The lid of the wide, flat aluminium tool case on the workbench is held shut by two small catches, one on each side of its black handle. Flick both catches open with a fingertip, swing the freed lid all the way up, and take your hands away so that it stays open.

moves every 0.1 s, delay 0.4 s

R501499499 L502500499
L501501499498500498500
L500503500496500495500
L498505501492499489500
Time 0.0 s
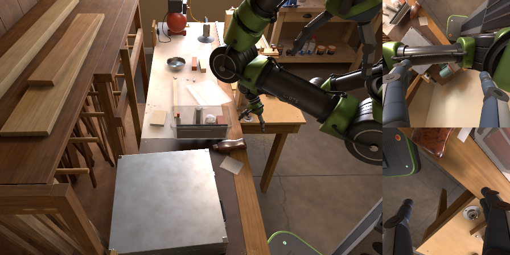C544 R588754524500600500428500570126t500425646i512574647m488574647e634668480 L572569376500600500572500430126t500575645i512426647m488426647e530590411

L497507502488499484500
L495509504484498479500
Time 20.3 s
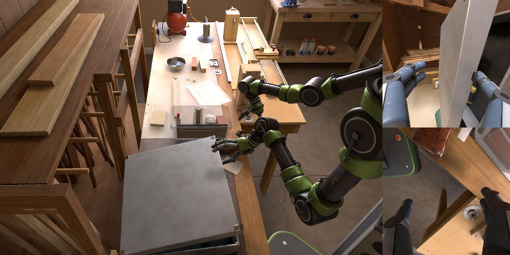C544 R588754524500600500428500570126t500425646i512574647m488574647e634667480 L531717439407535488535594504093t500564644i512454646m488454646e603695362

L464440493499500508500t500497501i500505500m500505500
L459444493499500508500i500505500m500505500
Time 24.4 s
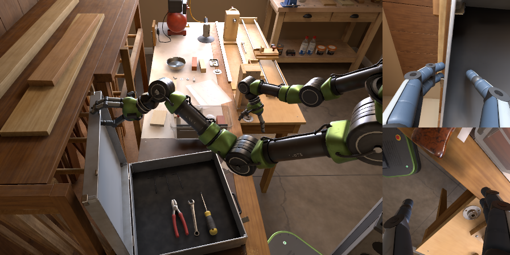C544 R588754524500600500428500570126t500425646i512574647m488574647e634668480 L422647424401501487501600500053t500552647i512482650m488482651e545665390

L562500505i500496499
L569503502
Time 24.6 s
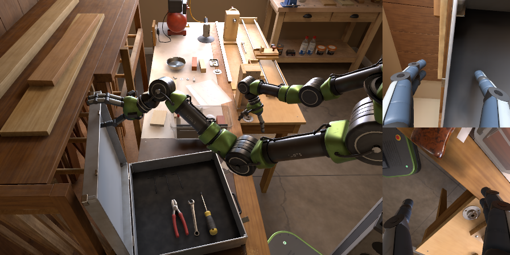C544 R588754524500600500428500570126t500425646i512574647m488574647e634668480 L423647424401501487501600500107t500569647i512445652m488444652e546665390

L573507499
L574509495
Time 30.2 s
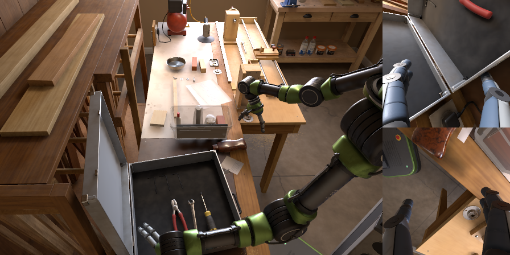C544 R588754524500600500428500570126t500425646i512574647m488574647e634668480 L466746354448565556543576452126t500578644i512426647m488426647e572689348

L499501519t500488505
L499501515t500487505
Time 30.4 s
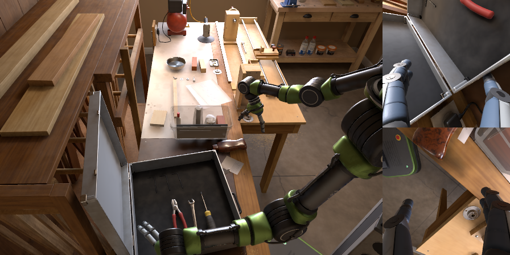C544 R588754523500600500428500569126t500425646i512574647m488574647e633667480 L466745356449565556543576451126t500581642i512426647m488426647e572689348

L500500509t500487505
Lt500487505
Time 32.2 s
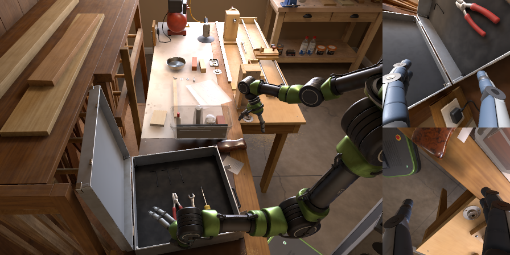C544 R588754524500600500428500570126t500425646i512574647m488574647e634668480 L479731364443565550548576457126t500572647i512426647m488426647e586693352

L564497538500485500500
L564497538501485500500
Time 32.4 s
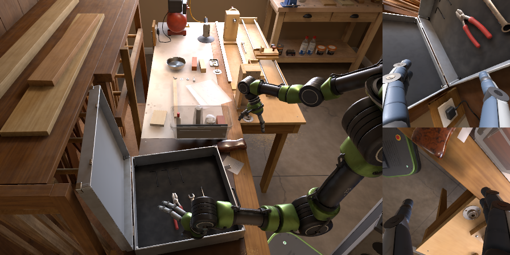C544 R588754524500600500428500570126t500425646i512574647m488574647e634667480 L488730370439565545552576461126t500575646i512426647m488426647e596695354

L563497538501485500500
L563497538501485499500
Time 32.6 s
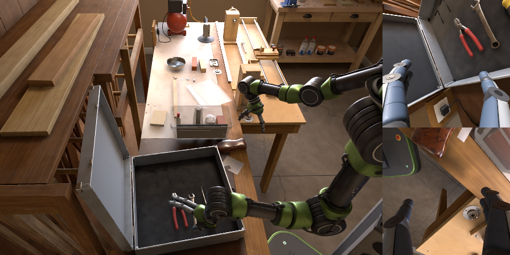C544 R588754524500600500428500570126t500425646i512574647m488574647e634667480 L498730376435565540555576465126t500575645i512426647m488426647e607695354

L562498537500485499500
L562501538500485499500
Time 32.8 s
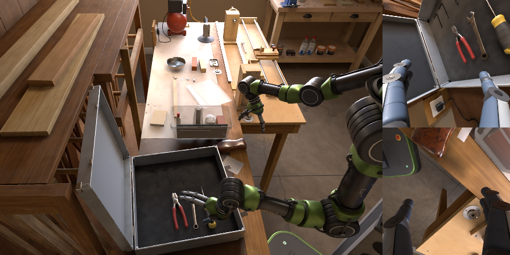C544 R588754524500600500428500570126t500425646i512574647m488574647e634667480 L507729382432565534558576470126t500575645i512426647m488426647e617694353

L560506538500486499500
L555517536500488499500
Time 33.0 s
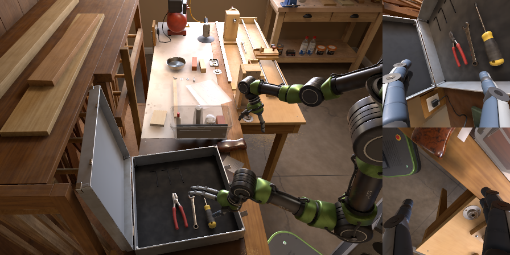C544 R588754524500600500428500570126t500425646i512574647m488574647e634667480 L517729387430565529560576475126t500575645i512426647m488426647e625693348

L547527533500490499500
L532534524
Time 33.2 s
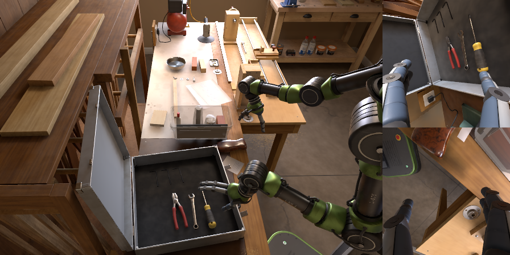C544 R588754524500600500428500570126t500425646i512574647m488574647e634667480 L526729393428566523562576480126t500575645i512426647m488426647e629691342

L517535514
L502530502
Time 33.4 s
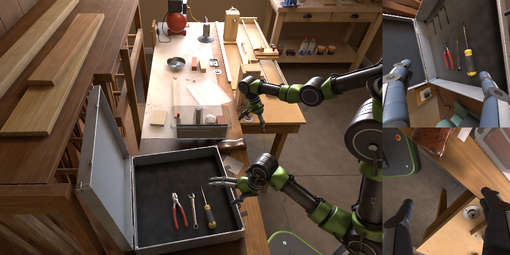C544 R588754524500600500428500570126t500425646i512574647m488574647e634667480 L536730399427566517564575484126t500575645i512426647m488426647e628690334

L494524493501500499500
R501499498 L489515487
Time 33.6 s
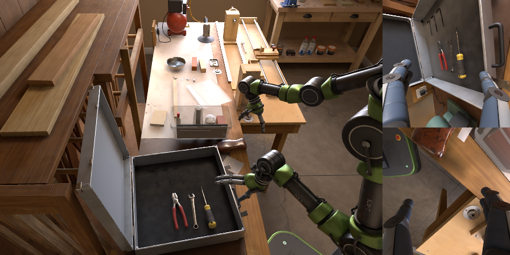C544 R588754524500600500428500570126t500425646i512574647m488574647e633667480 L543734404426566513565575488126t500575645i512426647m488426647e624690329

L487508484
L486502482
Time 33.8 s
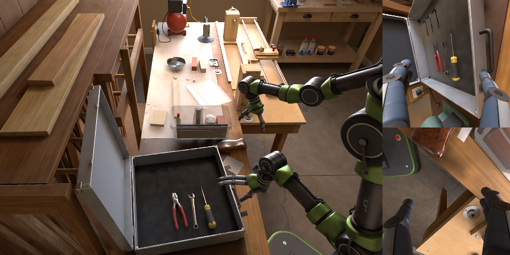C544 R588754524500600500428500570126t500425646i512574647m488574647e633667480 L545739406426566512565575489126t500575645i512426647m488426647e621690328

L486500480
L485500478
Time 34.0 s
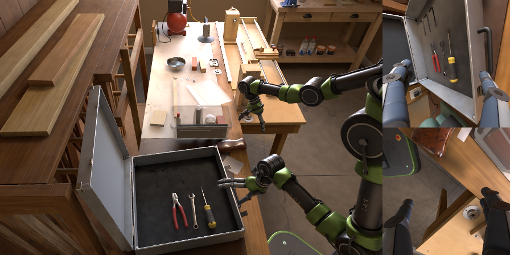C544 R588754524500600500428500570126t500425646i512574647m488574647e634667480 L544743405426567512566575489126t500575645i512426647m488426647e622690329

L483500477
R500499499 L482500476t500492504
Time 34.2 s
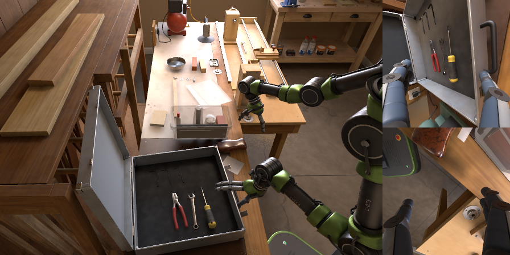C544 R588754524500600500428500570126t500425646i512574647m488574647e634667480 L542744403427567512566574489126t500575645i512426647m488426647e624690329

L481500476t500488506
L482500478t500486507
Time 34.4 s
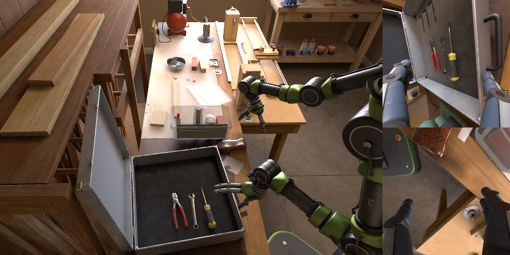C544 R588754524500600500428500570126t500425646i512574647m488574647e634667480 L540744401427567513567574490126t500580643i512426647m488426647e626689330

L484499481t500485507
L488499487t500484507
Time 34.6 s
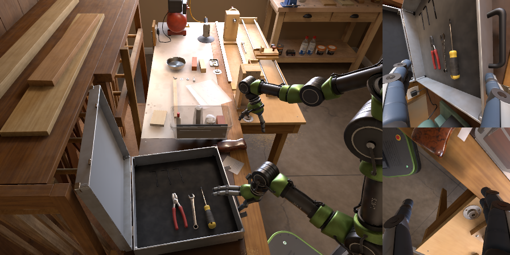C544 R589754524500600500428500570126t500425646i512574647m488574647e634667480 L538744398428568513567573490126t500584641i512426647m488426647e628689331

Lt500484506
L495499496t500484506
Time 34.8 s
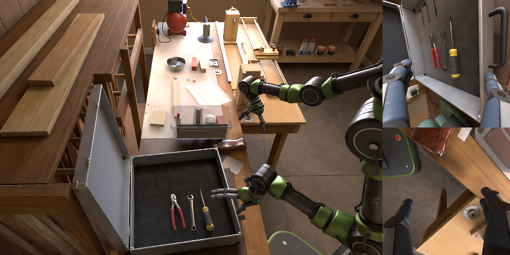C544 R588754524500600500428500570126t500425646i512574647m488574647e633667480 L536744394428568513568573490126t500583642i512426647m488426647e630689333

Lt500484506
hold
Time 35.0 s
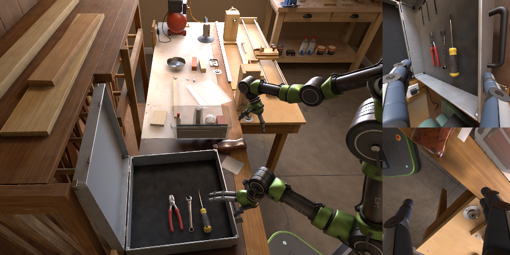C544 R588754524500600500428500570126t500425646i512574647m488574647e633667480 L534745391428568513568573490126t500580643i512426647m488426647e631689334

R500499498 Lt500485505
L496497500
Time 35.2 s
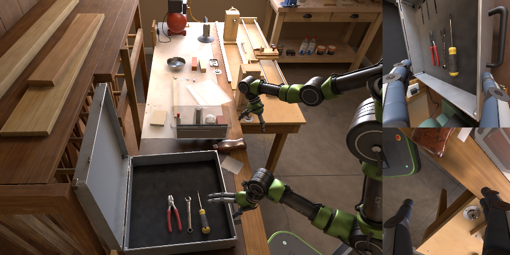C544 R588754524500600500428500570126t500425646i512574647m488574647e633667480 L533745390428568512568573490126t500578644i512426647m488426647e632689335

hold
hold
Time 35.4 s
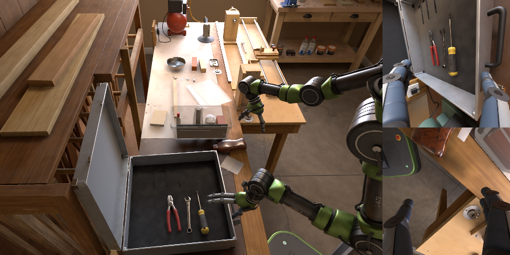C544 R588754524500600500428500570126t500425646i512574647m488574647e633667480 L533745390428568512567573490126t500576645i512426647m488426647e632689335

hold
Lt500491503
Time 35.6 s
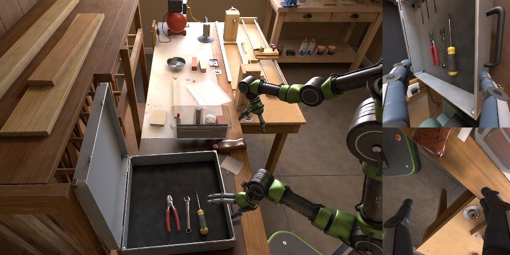C544 R588754524500600500428500570126t500425646i512574647m488574647e633667480 L533745390428568512567573489126t500574646i512426647m488426647e632689335

hold
Lt500492503
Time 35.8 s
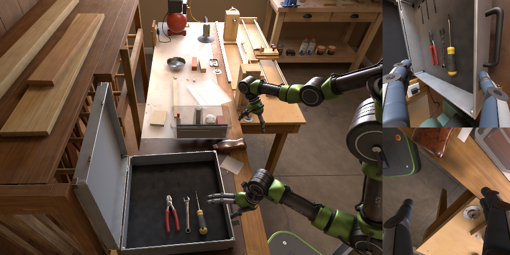C544 R588754524500600500428500570126t500425646i512574647m488574647e633667480 L533745390428568512567574489126t500573646i512426647m488426647e632689335

Lt500493503
Lt500494502
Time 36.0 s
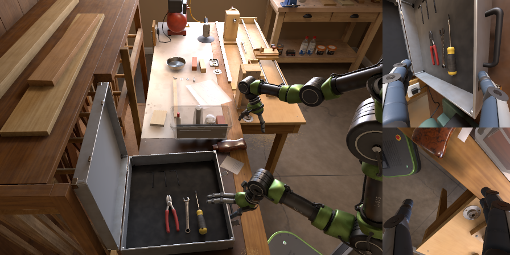C544 R588754524500600500428500570126t500425646i512574647m488574647e633667480 L533745390427568512567574489126t500572647i512426647m488426647e632689335

hold
Lt500495502
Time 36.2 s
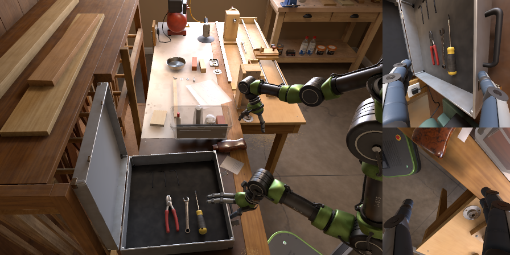C544 R588754524500600500428500570126t500425646i512574647m488574647e633667480 L533745390427568512567574489126t500572647i512426647m488426647e632689335

Lt500496501
Lt500497501
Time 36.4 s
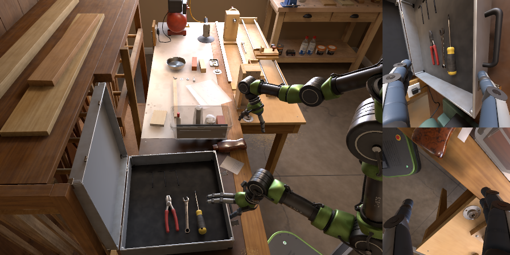C544 R588754524500600500428500570126t500425646i512574647m488574647e633667480 L533745390427568512567574489126t500572647i512426647m488426647e632689335

Lt500498501
L502496501
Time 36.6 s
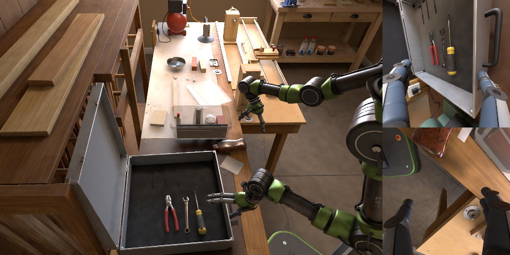C544 R588754524500600500428500570126t500425646i512574647m488574647e633667480 L532745390427567512567574489126t500571647i512426647m488426647e632689335

L509487505t500499501
L516475511500500502500t500499500
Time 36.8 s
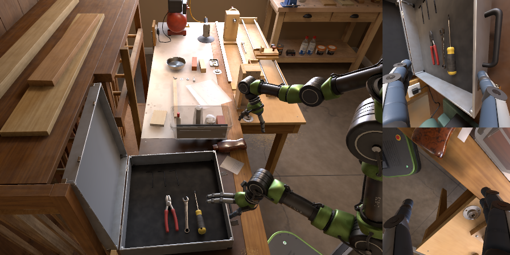C544 R588754524500600500428500570126t500425646i512574647m488574647e633667480 L532745390427567512566574489126t500571647i512426647m488426647e632689335

L522461518500500503500t500501499
L525449524501500505500t500503498
L526441528501500506500t500504499
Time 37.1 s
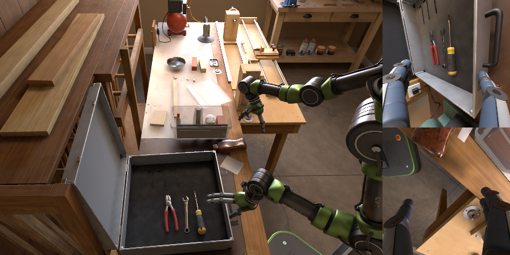C544 R588754524500600500428500570126t500425646i512574647m488574647e634667480 L532744390427567512566574489126t500572647i512426647m488426647e632689335

L527438530501500506500t500503499
R501499500 L526437530501500506500
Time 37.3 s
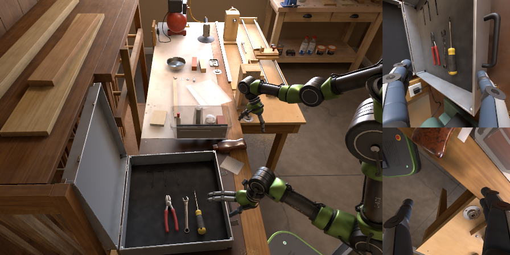C544 R588754524500600500428500570126t500425646i512574647m488574647e634667480 L534742391427567512566574489126t500571647i512426647m488426647e632688333

L525439529501500506500
L522448525501500505500
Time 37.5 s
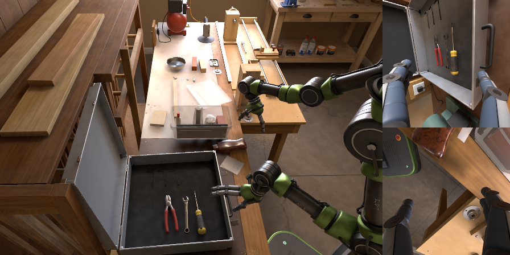C544 R588754524500600500428500570126t500425646i512574647m488574647e634667480 L537735395425565512564576489126t500572646i512426647m488426647e631688330

L517459519501500504500
L511475512
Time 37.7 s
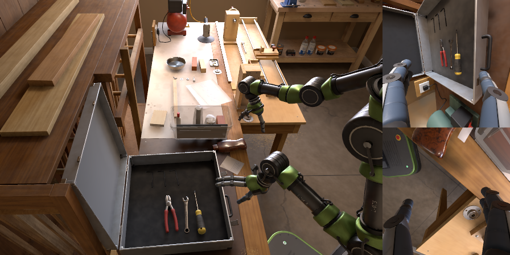C544 R588754524500600500428500570126t500425646i512574647m488574647e634667480 L541726399423563513562578490126t500575646i512426647m488426647e627688326

hold
hold
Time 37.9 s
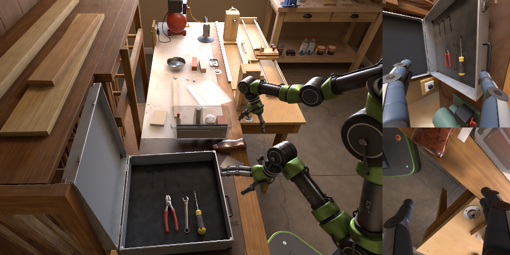C544 R588754524500600500428500570126t500425646i512574647m488574647e633667480 L545716404421560513559580490126t500575646i512426647m488426647e622689326

hold
L501499499
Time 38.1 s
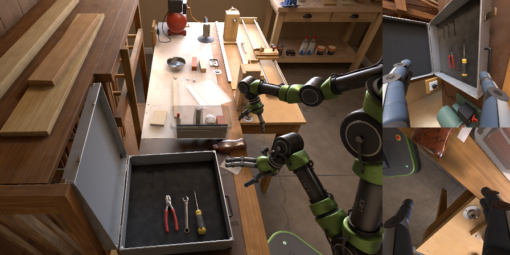C544 R588754524500600500428500570126t500425646i512574647m488574647e633667480 L548709407420558513558581490126t500575646i512426647m488426647e617690327

hold
hold
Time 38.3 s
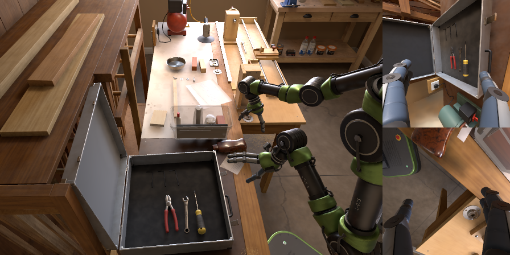C544 R588754524500600500428500570126t500425646i512574647m488574647e634667480 L549706409419558514557582491126t500575646i512426647m488426647e616691328

hold
hold
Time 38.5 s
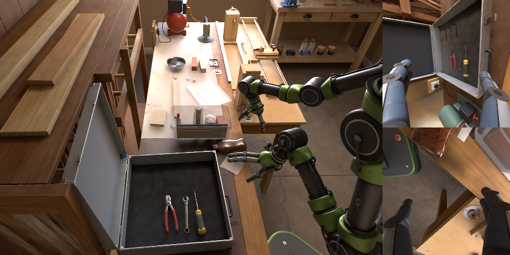C544 R588754524500600500428500570126t500425646i512574647m488574647e634667480 L550706409419558514557582491126t500575646i512426647m488426647e615691328

hold
hold
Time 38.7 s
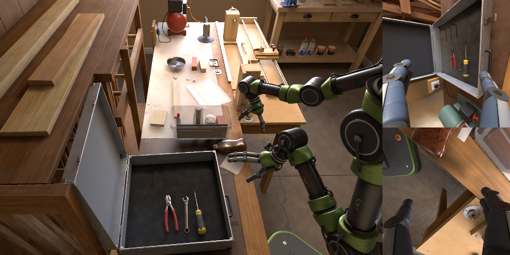C544 R588754524500600500428500570126t500425646i512574647m488574647e634667480 L550706409419558514557582491126t500575646i512426647m488426647e615691328

hold
hold
